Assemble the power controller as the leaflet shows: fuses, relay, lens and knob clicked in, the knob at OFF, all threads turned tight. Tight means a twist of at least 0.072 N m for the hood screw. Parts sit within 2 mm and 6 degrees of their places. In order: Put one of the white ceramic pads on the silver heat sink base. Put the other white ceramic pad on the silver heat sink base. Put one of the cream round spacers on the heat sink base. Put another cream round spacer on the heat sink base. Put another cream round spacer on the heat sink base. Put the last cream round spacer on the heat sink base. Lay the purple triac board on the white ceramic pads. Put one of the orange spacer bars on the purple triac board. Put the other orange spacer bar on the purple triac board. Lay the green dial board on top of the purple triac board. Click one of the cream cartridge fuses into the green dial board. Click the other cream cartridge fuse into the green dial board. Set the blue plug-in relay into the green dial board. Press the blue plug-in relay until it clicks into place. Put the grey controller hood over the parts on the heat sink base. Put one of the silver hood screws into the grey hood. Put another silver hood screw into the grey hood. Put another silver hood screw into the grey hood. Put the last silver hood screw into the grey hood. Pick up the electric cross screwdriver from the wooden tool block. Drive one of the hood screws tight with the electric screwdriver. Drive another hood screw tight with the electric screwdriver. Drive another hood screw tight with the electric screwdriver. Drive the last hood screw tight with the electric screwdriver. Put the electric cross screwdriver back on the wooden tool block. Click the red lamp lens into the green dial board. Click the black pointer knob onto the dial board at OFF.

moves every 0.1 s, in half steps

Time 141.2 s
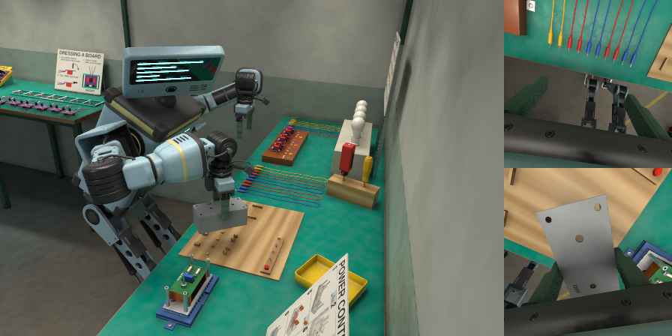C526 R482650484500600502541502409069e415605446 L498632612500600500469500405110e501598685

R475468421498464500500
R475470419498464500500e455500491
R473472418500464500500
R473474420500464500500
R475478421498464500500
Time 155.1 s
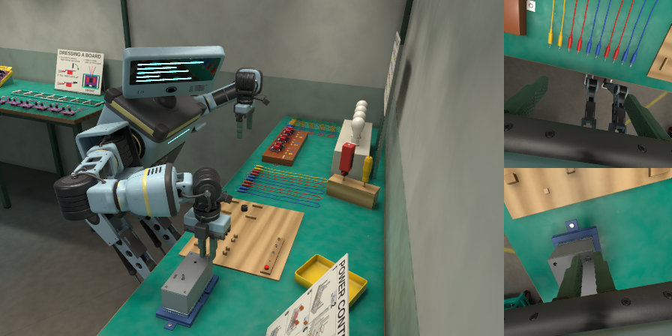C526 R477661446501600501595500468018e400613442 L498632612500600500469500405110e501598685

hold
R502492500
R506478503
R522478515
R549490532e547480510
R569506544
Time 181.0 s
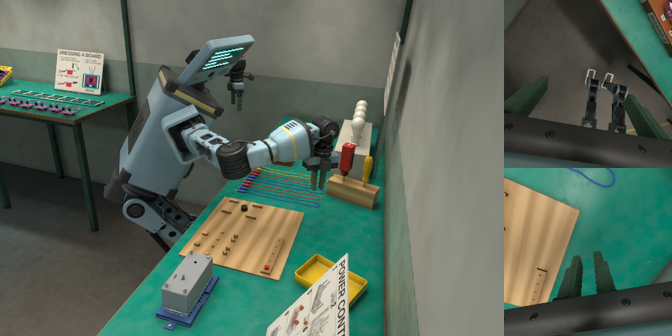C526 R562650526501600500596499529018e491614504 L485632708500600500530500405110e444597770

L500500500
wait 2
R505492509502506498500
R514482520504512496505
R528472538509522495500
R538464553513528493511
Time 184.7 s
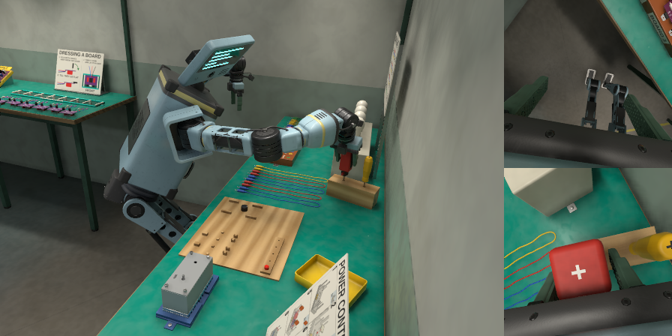C526 R600647577525590535582499443058e517610528 L485632708500600500530500405110e444597770

R500500500500500500462
hold
hold
hold
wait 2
R500486500
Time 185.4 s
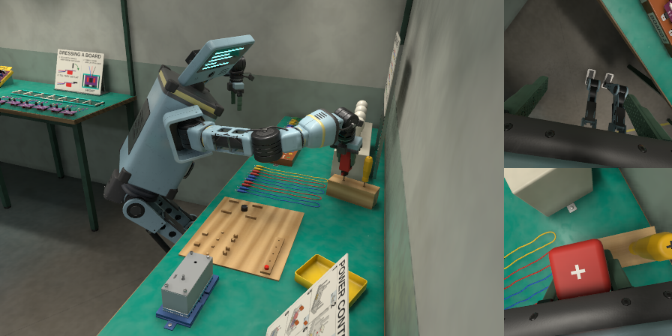C526 R600647577525590535582499443042e517610528 L485632708500600500530500405110e444597770

R500468500
R500446500
R498430500
R498424500e502464516
R500430500
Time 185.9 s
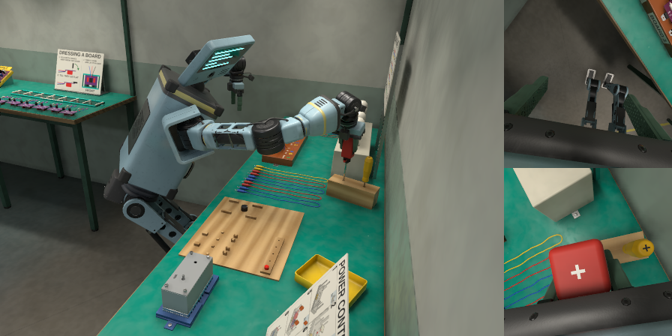C526 R600631577525590535582499443042e518604531 L485632708500600500530500405110e444597770

R500444500
R500460500
R500480500
R500494500
hold
hold
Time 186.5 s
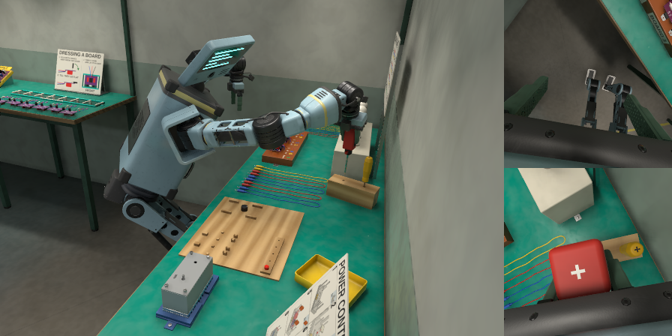C526 R600624577525590535582499443042e518600534 L485632708500600500530500405110e444597770

B499499497
B497494488
B495488475
R499498494502500500500 B492482462
B489477451
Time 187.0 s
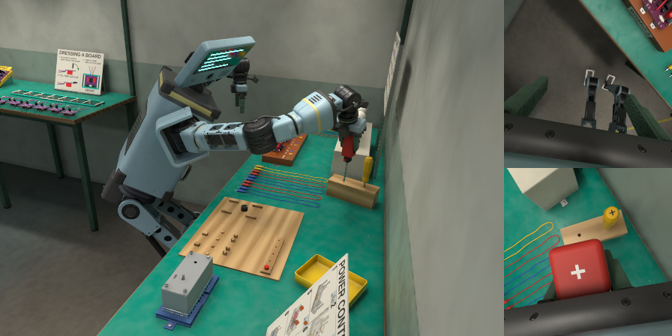C526 R594624554528590533577500436042e511600522 L491632695500600500521500402110e453598762

B486474443
B484471436
B483468430
B483467427
B483467427
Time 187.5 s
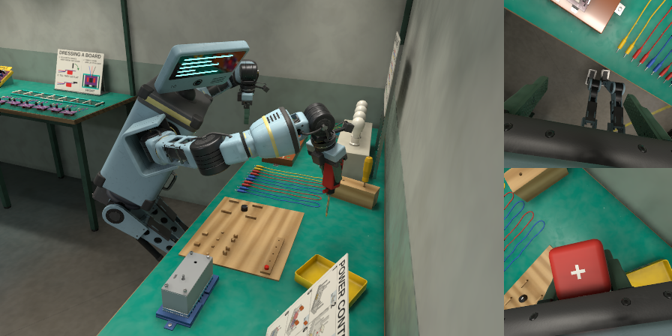C526 R563624491535590525558500418042e475600483 L500632654500600500495500400110e480597730

B483468429
B484470433
B486473440
B488477450
B491482460
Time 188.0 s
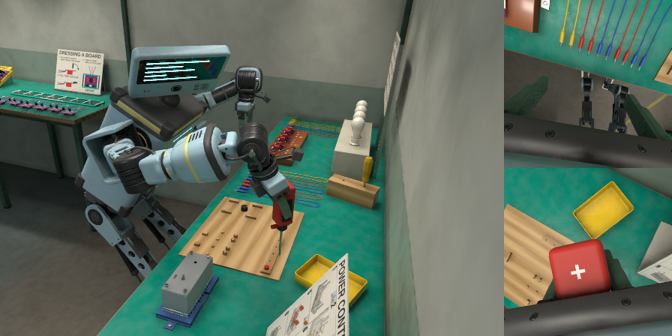C526 R523624444540590516538500407042e433600455 L498632617500600500473500404110e498597693

B494487472
B497493484
hold
hold
hold
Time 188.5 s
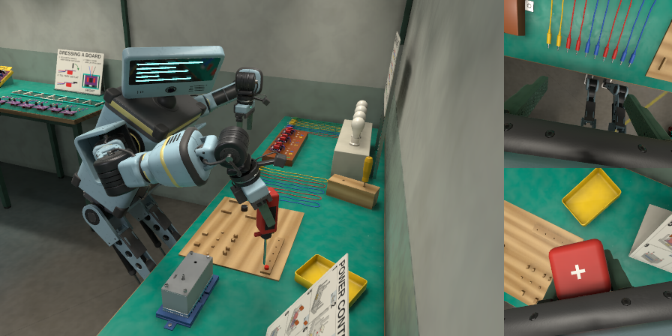C526 R515624437541590514534500406042e423600450 L498632611500600500469500405110e501597684

hold
hold
hold
hold
hold
R489492495500504500500
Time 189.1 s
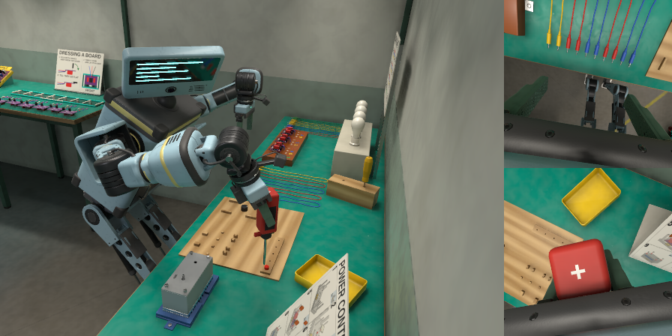C526 R515624437541590514534500406042e423600450 L498632611500600500469500405110e501597684

R475486489500508500500
R452484478500512500500
R433486468500518500500
R422490463500520500500
R420492460500520500500
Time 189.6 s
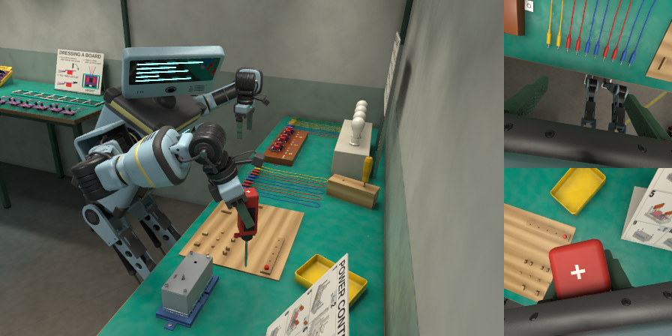C526 R501621430542590508521499402042e410602445 L498632611500600500469500405110e501597684

R418494460502518500500
R418496460502518500500
R418498460500520500500
R420500462500520502500
R426500465500518500500
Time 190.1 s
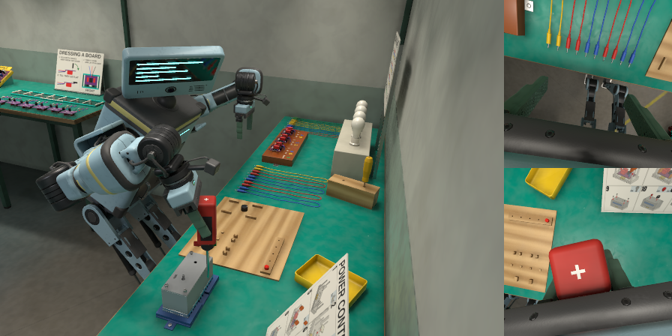C526 R478620419543590501502500400042e391607442 L497632611500600500469500405110e501597684

R433504468500516500500
R454510478500512500500
R475512489
R491506495500502502500
hold
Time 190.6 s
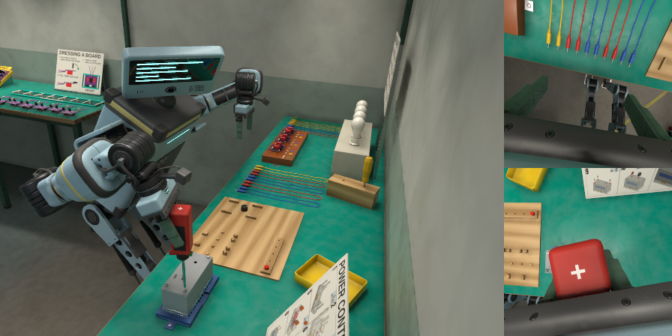C526 R467623414542591497493500400042e383611442 L497632611500600500469500405110e501597684

hold
hold
R500502502500500498500
R502504502
R500506500
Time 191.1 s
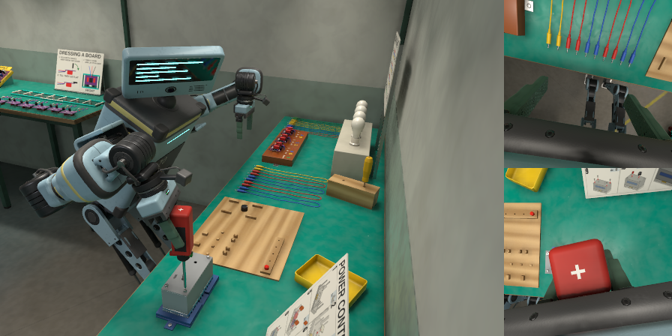C526 R467624414543590497493500400042e382611442 L497632611500600500469500405110e501597684

R500506500
R500506500
R500504500
hold
R500502500
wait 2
R500506500
